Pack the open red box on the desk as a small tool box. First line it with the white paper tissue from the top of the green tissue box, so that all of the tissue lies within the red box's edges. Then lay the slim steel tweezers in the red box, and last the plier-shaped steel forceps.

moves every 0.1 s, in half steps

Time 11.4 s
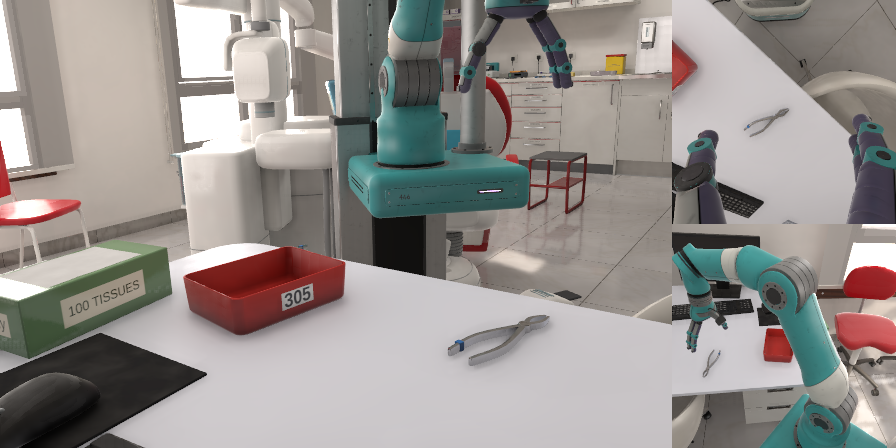C514 R555509436500600500599500513106t500437622i510562623m490562623e542443500

Rt500501500i500499500m500499500
R484504503498512501500t500509500i500491500m500491500
R460510505497532503500t500512500i500488500m500488500
R435518507494554502500t500508501i500498500m500498500
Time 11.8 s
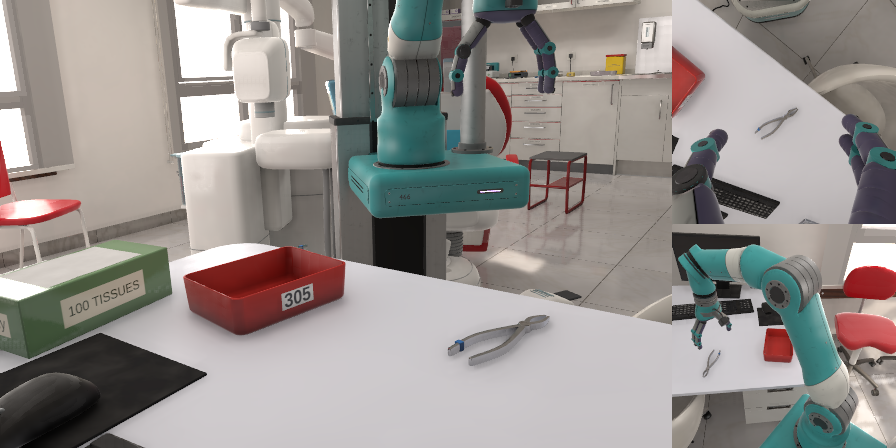C514 R550510437499600499600501498092t500446623i510553624m490553624e541443501

R421524509493572501500t500514502i500490502m500490502
R414526509490586501500t500500499i500497499m500497499
R410526510487596500500t500498499i500498499m500498499
R411526512486604499500t500497499i500502499m500502499
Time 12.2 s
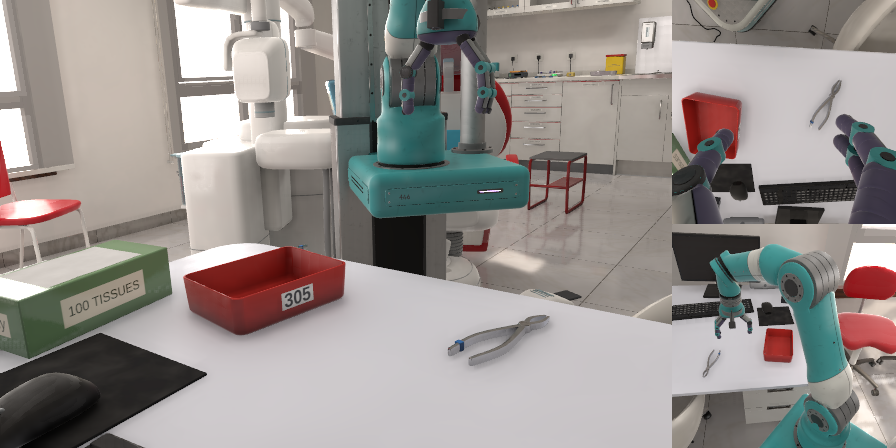C514 R532515439497600492579498439086t500449623i510550624m490550624e535440506

R414528512485606497500t500515501i500489501m500489501
R418528508483606496500t500500499i500500499m500500499
R421526509485606494500t500497499i500502499m500502499
R422526510482606491500
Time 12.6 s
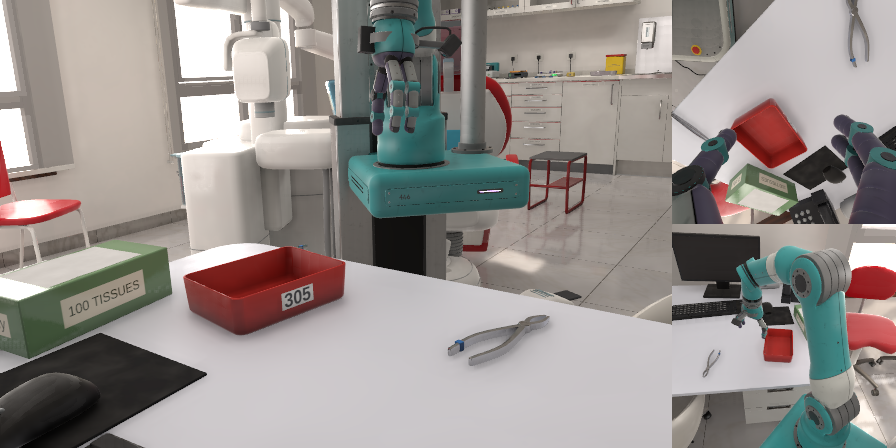C514 R517520441493599486525488404080t500452623i510547623m490547623e530439509

R425526510481604490500
R427524509480604488500
R428524508478604487500
R428524508477604485500
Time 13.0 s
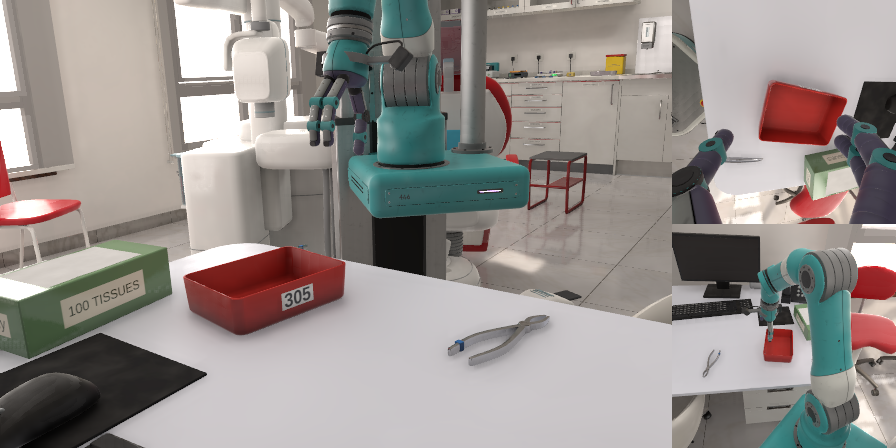C514 R499526443488597478445475420086t500450623i510550623m490550623e526439509

R431526508476602481500
R431526508475602479500
R430526509475602479500
R430524509474600478500
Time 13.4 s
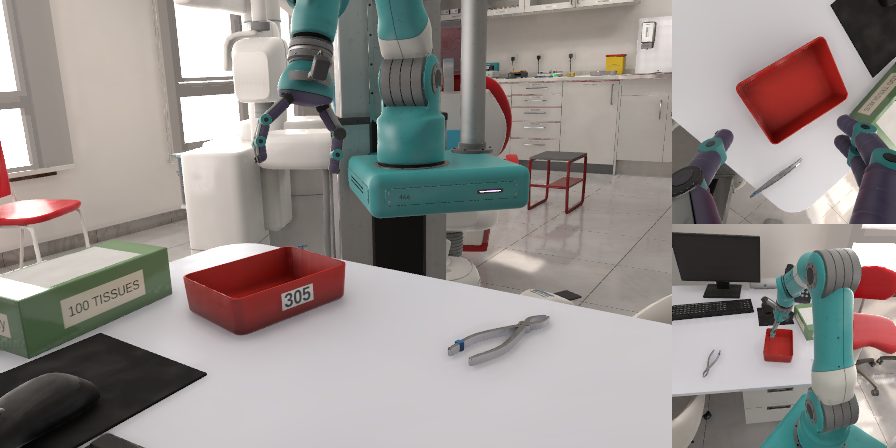C514 R485532445484595472404479483086t500450623i510550623m490550623e521440509

R428526508471600475500
R428526508470600473500
R427528509470600470500
R424528509470596470500
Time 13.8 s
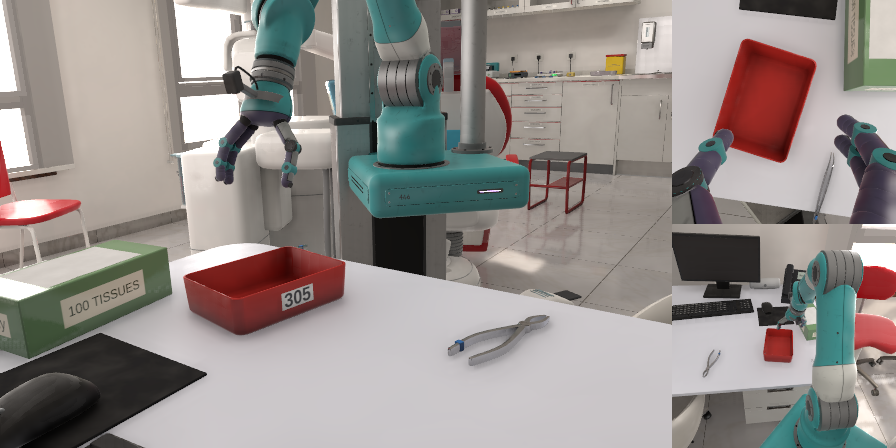C514 R470537446480591464415502552086t500450623i510550623m490550623e514443507

R423528507469596469500
R420532510466596466500
R418532511465594464500
R415534511466590463500
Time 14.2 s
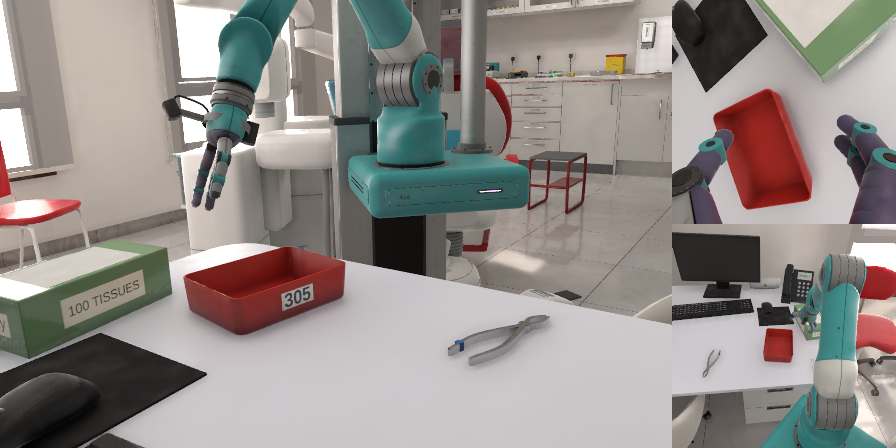C514 R453543449476587458470535589086t500450623i510550623m490550623e504448505

R417534510468586464500
R418532508470578468500
R423530507471568469500
R427530506477552475500
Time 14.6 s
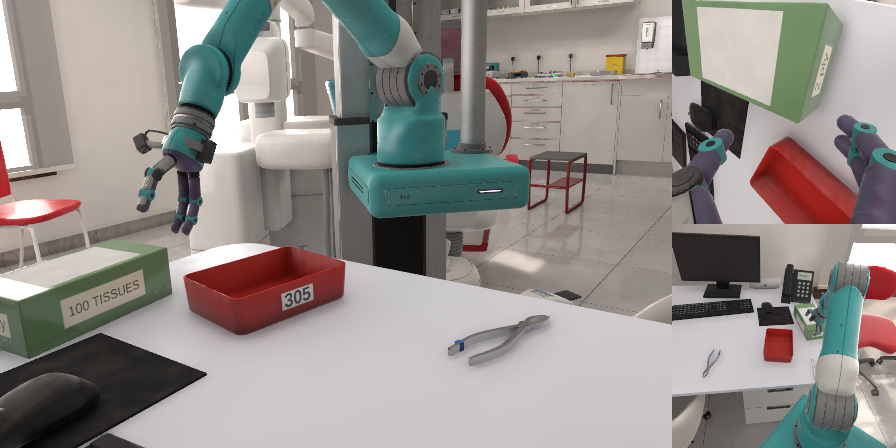C514 R438549450473585454523552582086t500450623i510550623m490550623e492456504

R434528506483538483500
R444524505489522491500
R454518504
R470512502
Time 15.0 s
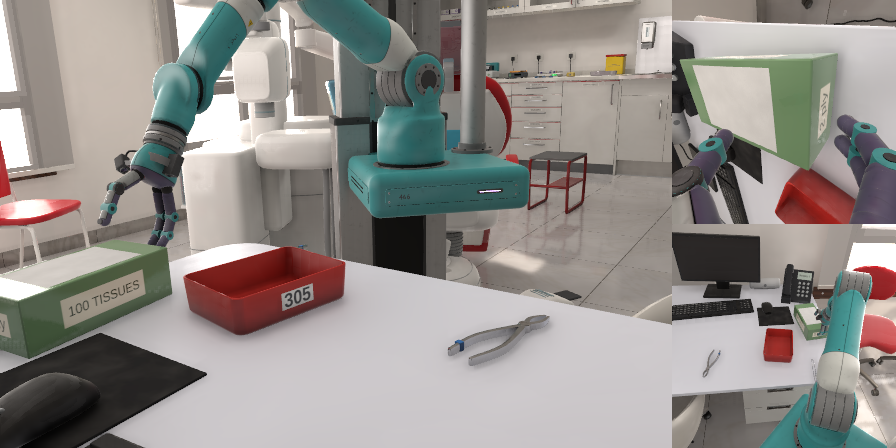C514 R426555452472583451542556572086t500450623i510550623m490550623e484464505

R487506500
hold
R500500500
hold
R498510494
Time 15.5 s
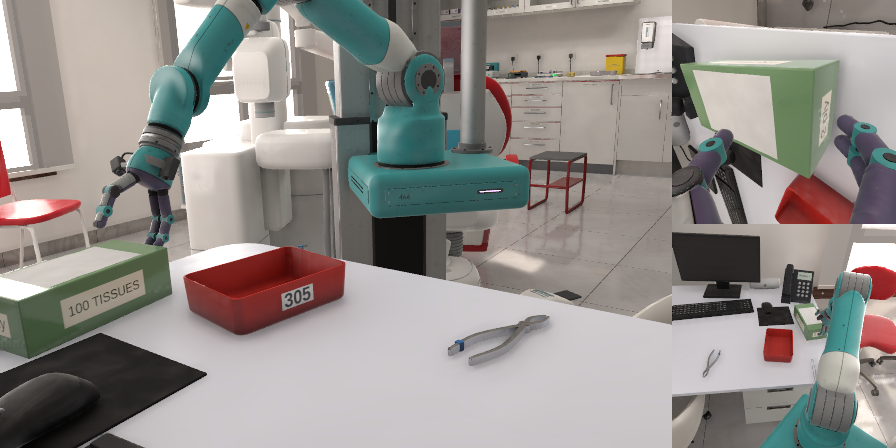C514 R425556452472583451541556572086t500450623i510550623m490550623e483465504

R497526487
R494536484
R494536487
R495528491
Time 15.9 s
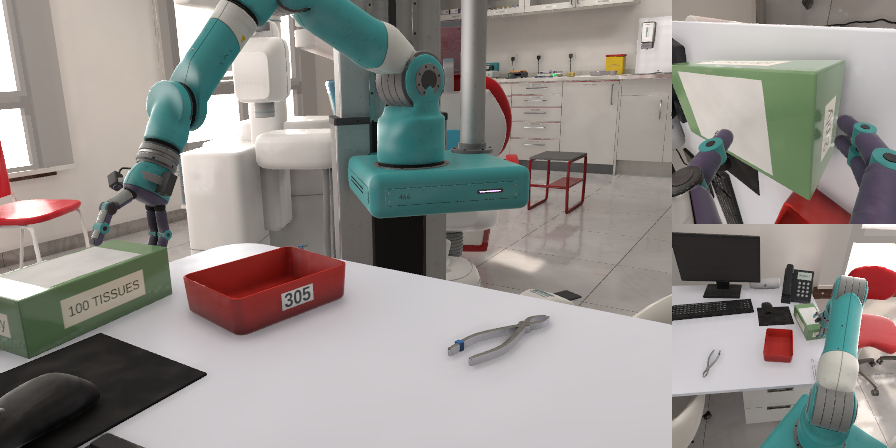C514 R424562449472583451541556572086t500450623i510550623m490550623e481470502

R499522496
R503512503
R506504510
R512500521
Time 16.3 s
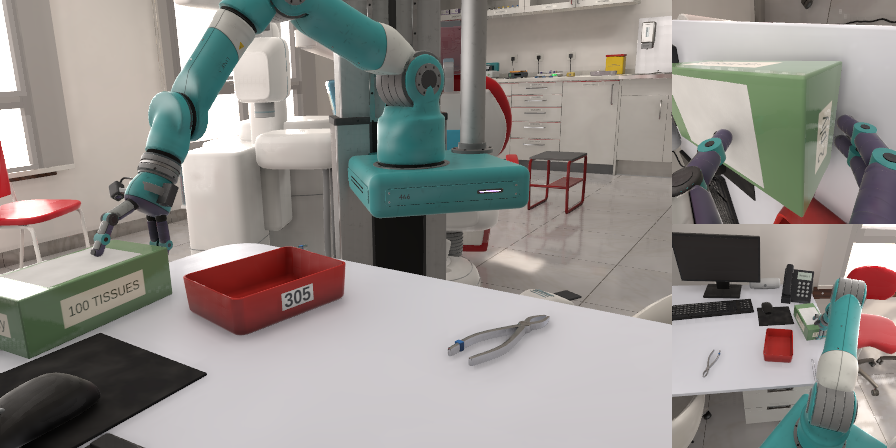C514 R424565450472583451541556572086t500449622i510550623m490550623e480471502

R519500531
R522500539
R523500543
R522502539
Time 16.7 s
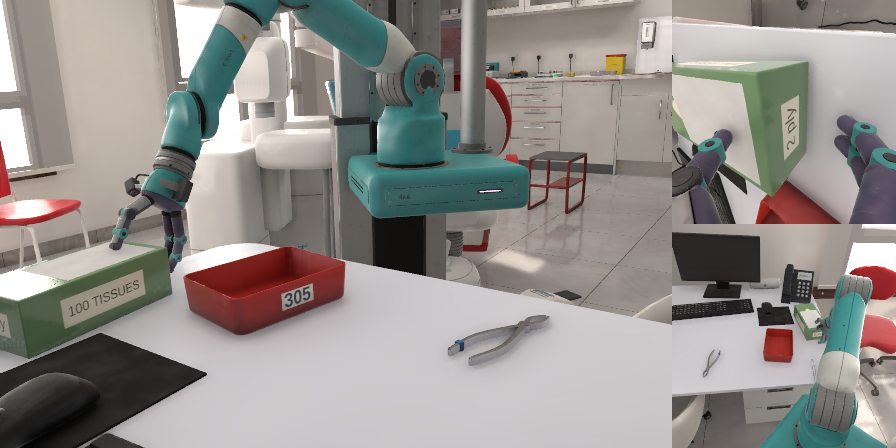C514 R428565456472583451541556572086t500449622i510550623m490550623e481467505

R521502535
R516500526
R512500521
R506498513
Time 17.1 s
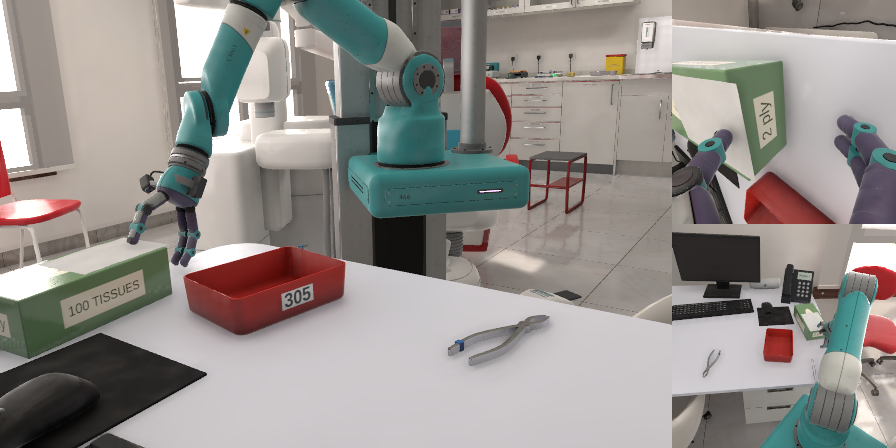C514 R432565463472583451541556572086t500449622i510550623m490550623e482464508

R502494506
R501492502
R502496499
hold
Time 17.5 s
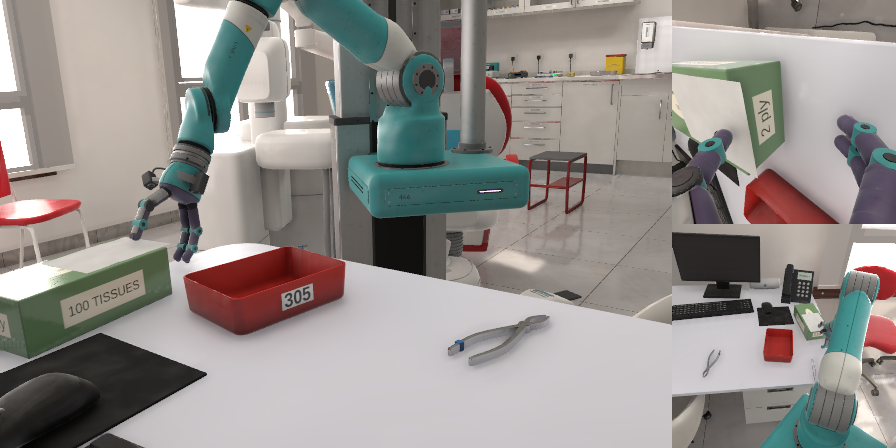C514 R432563464472583451541556572086t500449622i510550623m490550623e482463508

hold
R499500498
R495500491
R492500484
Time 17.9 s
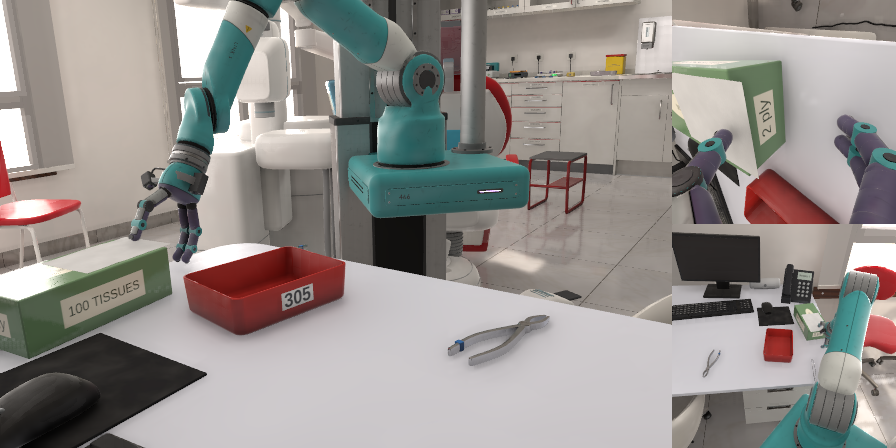C514 R432563463472583451541556572086t500449622i510550623m490550623e482463508

R492504484
R494508490
R496508495
hold
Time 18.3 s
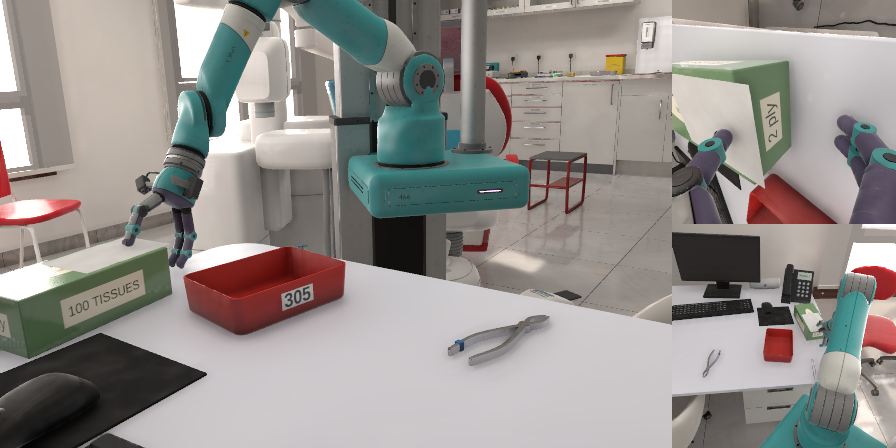C514 R430565460472583451541556572086t500449622i510550623m490550623e481465507

R500502503
R504502507
R506502510t500501500
R506502510
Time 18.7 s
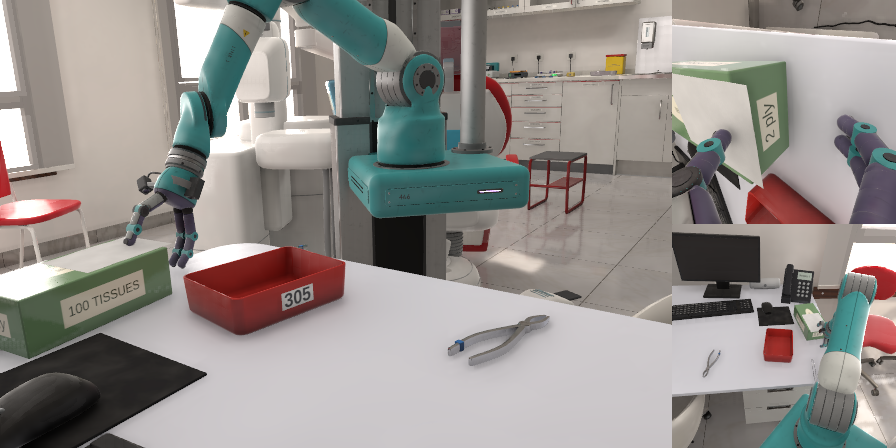C514 R431565461472583451541556572087t500448622i510550623m490550623e481465507

R506502510t500502500
R505500509
R504494505
R501490502t500503500
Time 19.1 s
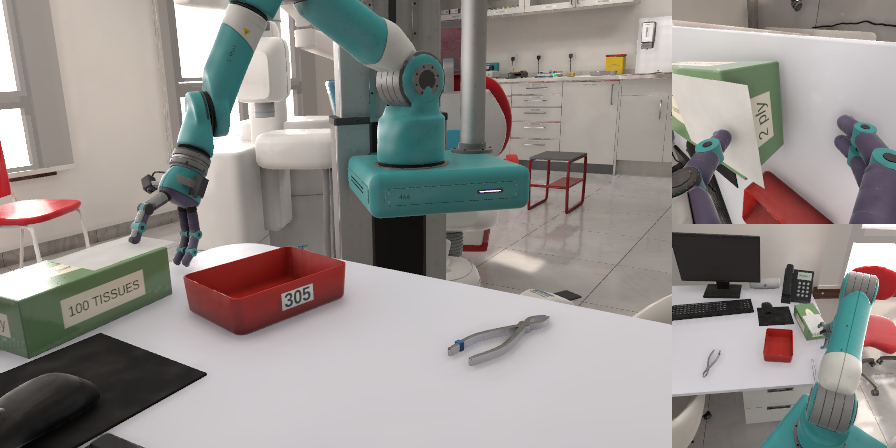C514 R432565463472583451541556572086t500449622i510550623m490550623e482464508

Rt500501500
hold
Rt500499500
hold
Rt500504500i500495500m500495500
R500496497t500505500
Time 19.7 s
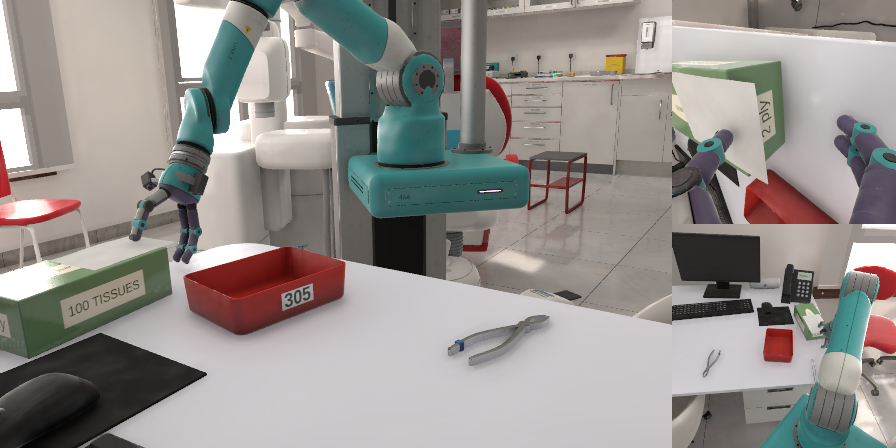C514 R432564463472583451541556572084t500450622i510549623m490549623e482463508

R499494496i500494500m500494500
R496494495t500503500i500494500m500494500
R496496495i500494500m500494500
R499496496t500502500i500494500m500494500
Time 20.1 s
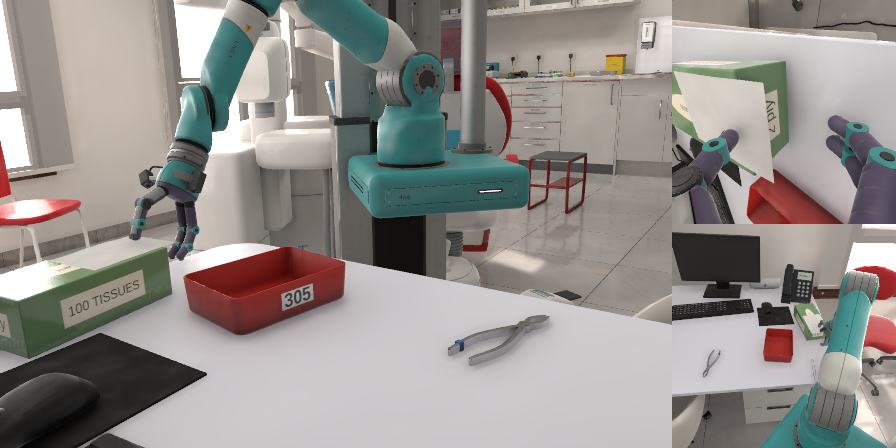C514 R431563462472583451541556572072t500455622i510541623m490541623e483463508

R499494496t500503500i500494500m500494500
R496494495t500504500i500494500m500494500
R495494494t500504500i500495500m500495500
R496494493t500504500i500495500m500495500
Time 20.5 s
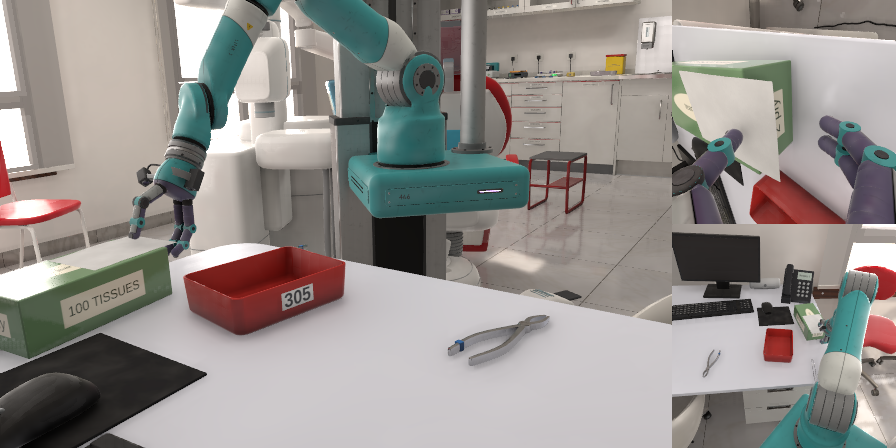C514 R431562462472583451541556572063t500458622i510536623m490536623e483463508

R498494494t500504500i500495500m500495500
R498494494t500504500i500495500m500495500
R496494493t500504500i500495500m500495500
R496494493t500505500i500495500m500495500
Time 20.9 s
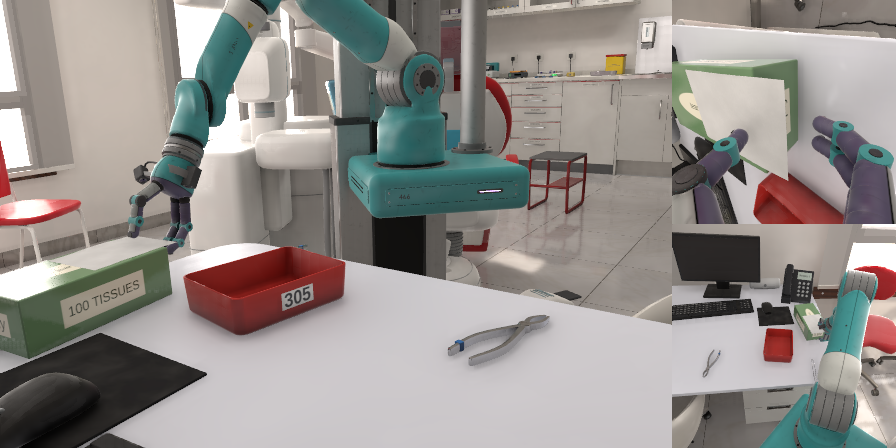C514 R430560460472583451541556572052t500463622i510529623m490529623e483463507

R496496493t500505500i500495500m500495500
R495496494t500505500i500495500m500495500
R495496494t500505500i500495500m500495500
R498496494t500505500i500495500m500495500
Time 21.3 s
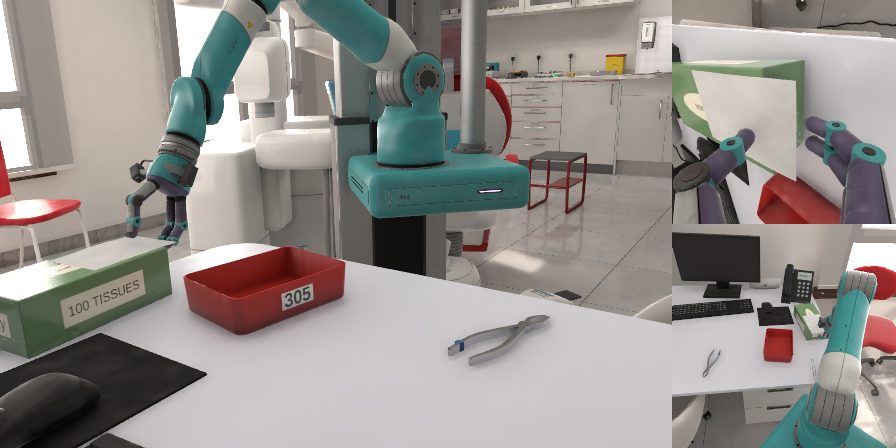C514 R429559459472583451541556572040t500469622i510524623m490524623e483463507

R498496494t500505500i500495500m500495500
R498496494t500505500i500495500m500495500
R496498495t500505500i500495500m500495500
R496500495t500505500i500495500m500495500
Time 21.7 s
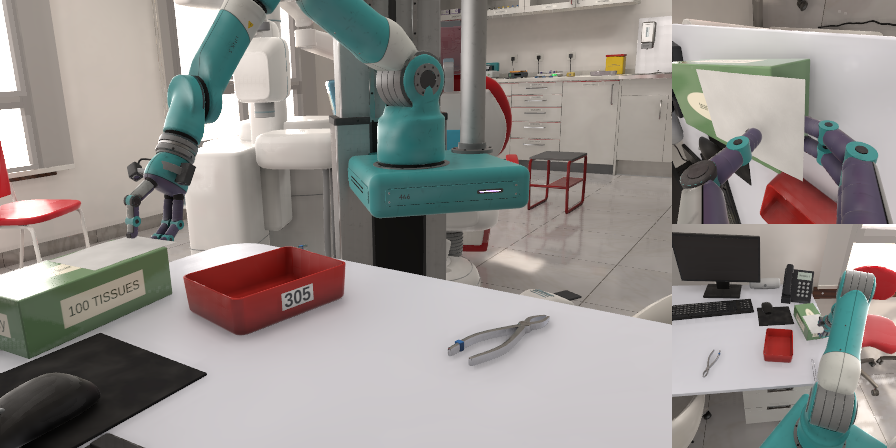C514 R429559458472583451541556572028t500475622i510518623m490518623e483463507

R497500497t500505500i500495500m500495500
R499500496t500505500i500495500m500495500
Rt500505500i500495500m500495500
Rt500505500i500495500m500495500
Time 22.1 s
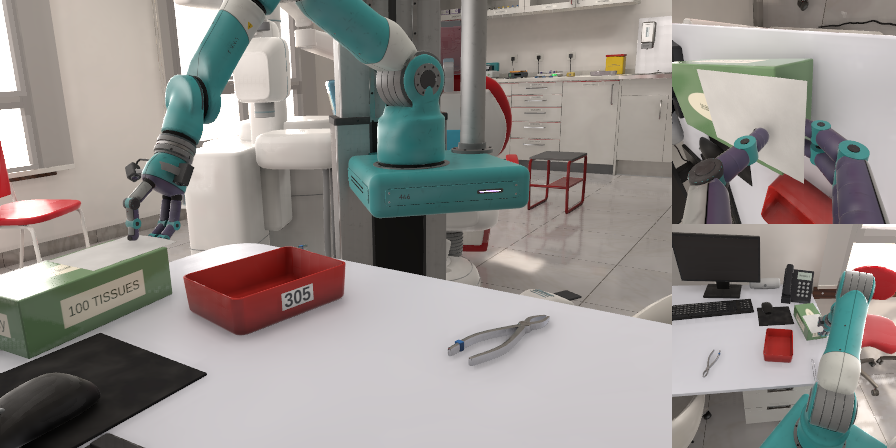C514 R428559457472583451541556572017t500481622i510512623m490512623e483463506

Rt500505500i500495500m500495500
Rt500505500i500495500m500495500
Rt500505500i500495500m500495500
Rt500505500i500495500m500495500
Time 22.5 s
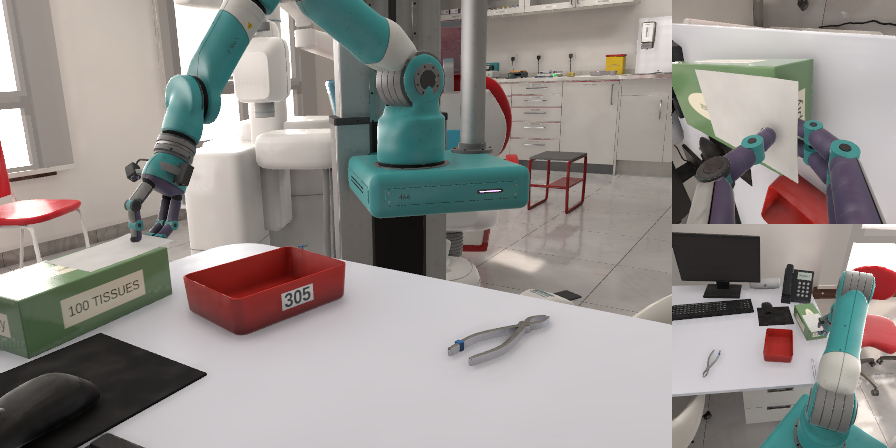C514 R428559457472583451541556572005t500487622i510507623m490507623e483463506

Rt500505500i500495500m500495500
Rt500505500i500495500m500495500
Rt500505500i500494500m500495500
Rt500506500m500496500
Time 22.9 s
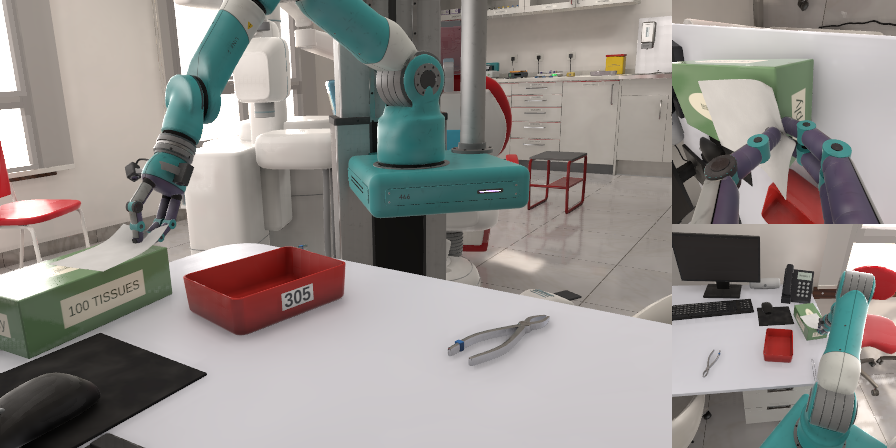C514 R428559457472583451541556572000t500490623i510503624m490502624e483463506

Rt500505499i500496499
Rt500507497i500494497m500495498
R499500498t500512495i500490495m500491496
R499492498t500515492i500487493m500489494
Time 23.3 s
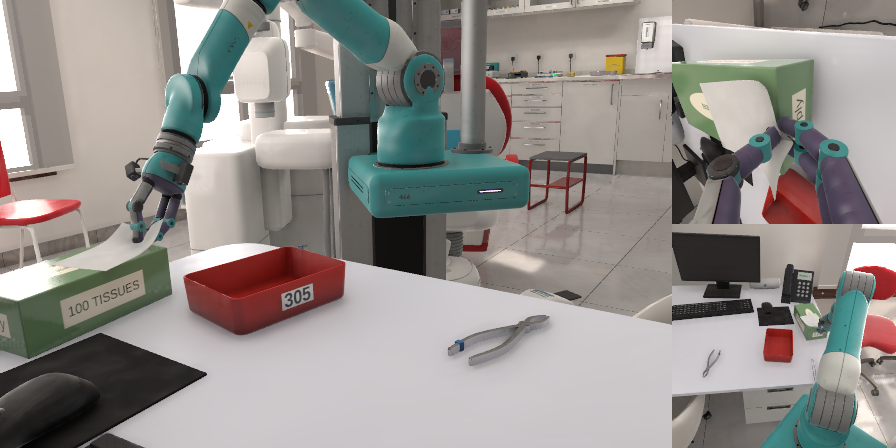C514 R428558457472583451541556572000t500491623i510502624m490501624e483463506

R500482500t500515493i500488494
R501466502
R504452505
R506438510
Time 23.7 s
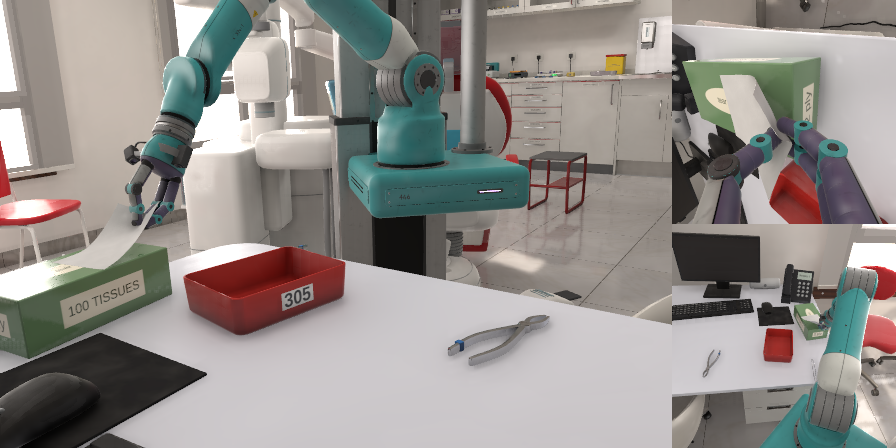C514 R428552457472583451541556572000t500492623i510501624m490501624e486460508

R508432516
R511436519
R511444519
R511454519
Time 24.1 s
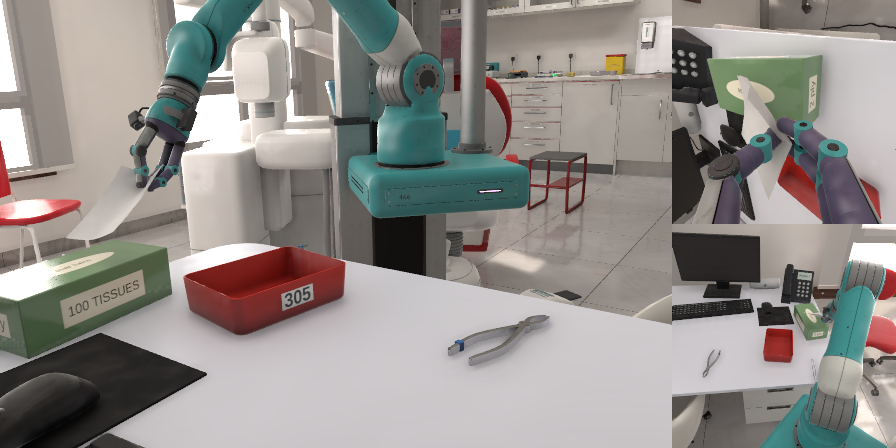C514 R430539461472583451541556572000t500492623i510501624m490501624e492452513

R510462518
R507478512
hold
R500500500
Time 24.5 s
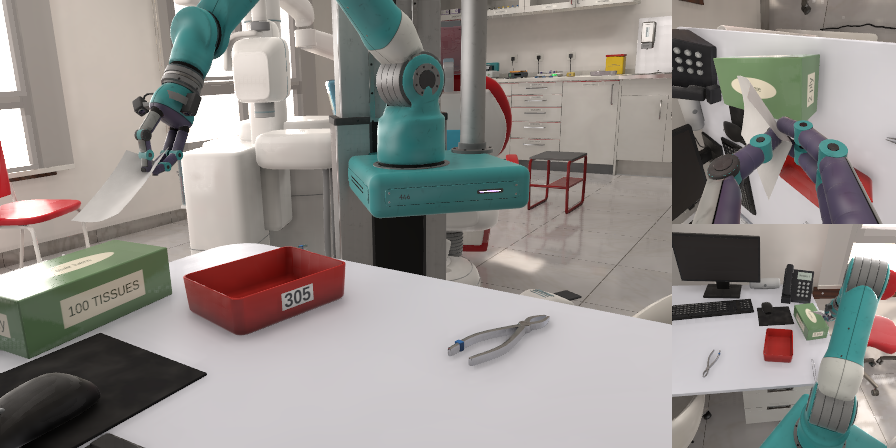C514 R432534463472583451541556572000t500492623i510501624m490501624e496449515

hold
R502498499503498500500
R511492491508486504500
R521486482516472510500
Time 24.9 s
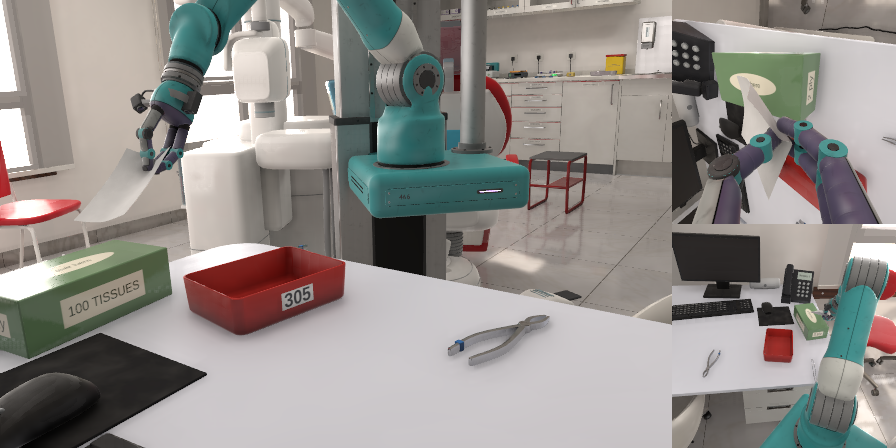C514 R433533463473584452538555574000t500492623i510501624m490501624e496448515

R530482477523458515500
R535482473528448518500
R537484472531438518500
R537488469533432517500
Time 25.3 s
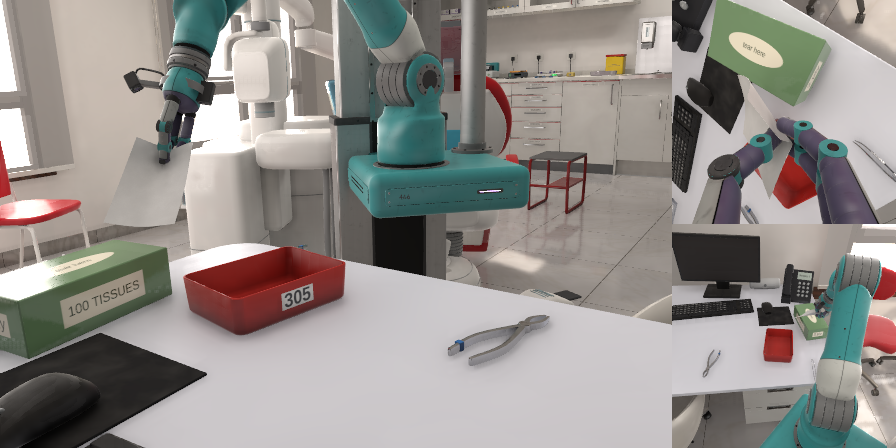C514 R441530457479590461496539592000t500492623i510501624m490501624e500447512

R537490469533426517500
R538492471533424514500
R537494472530424511500
R534496472528424508500
